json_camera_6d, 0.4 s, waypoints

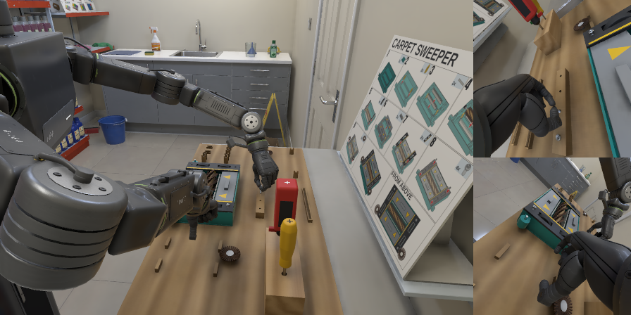R -93 172 741, -1 90 44, 16 -43 89, 36, tips 12 6 94, 13 73 95, 5 37 62, -9 34 55, -18 33 50. L 75 97 944, -1 90 44, -42 -41 81, 0, tips 14 -29 90, 16 -46 92, 5 -36 59, -8 -35 52, -18 -33 47. Base. Camera 548, 1 -90 -44
{"right": {"position": [-0.093, 0.172, 0.741], "rotation": [-0.987, -0.083, 0.140, 0.162, -0.434, 0.886], "gripper": 0.036, "thumb": [0.012, 0.006, 0.094], "index": [0.013, 0.073, 0.095], "middle": [0.005, 0.037, 0.062], "ring": [-0.009, 0.034, 0.055], "little": [-0.018, 0.033, 0.050]}, "left": {"position": [0.075, 0.097, 0.944], "rotation": [-0.909, 0.173, -0.380, -0.417, -0.407, 0.813], "gripper": 0.000, "thumb": [0.014, -0.029, 0.090], "index": [0.016, -0.046, 0.092], "middle": [0.005, -0.036, 0.059], "ring": [-0.008, -0.035, 0.052], "little": [-0.018, -0.033, 0.047]}, "base": [0.000, 0.000, 0.000]}

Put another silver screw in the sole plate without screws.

{"right": {"position": [-0.093, 0.172, 0.741], "rotation": [-0.987, -0.083, 0.140, 0.162, -0.434, 0.886], "gripper": 0.036, "thumb": [0.012, 0.007, 0.095], "index": [0.013, 0.073, 0.095], "middle": [0.005, 0.036, 0.061], "ring": [-0.009, 0.034, 0.055], "little": [-0.018, 0.033, 0.049]}, "left": {"position": [0.045, 0.031, 0.961], "rotation": [-0.909, 0.173, -0.380, -0.417, -0.407, 0.813], "gripper": 0.000, "thumb": [0.015, -0.032, 0.089], "index": [0.016, -0.044, 0.092], "middle": [0.005, -0.036, 0.059], "ring": [-0.008, -0.034, 0.053], "little": [-0.018, -0.033, 0.048]}, "base": [0.000, 0.000, 0.000]}
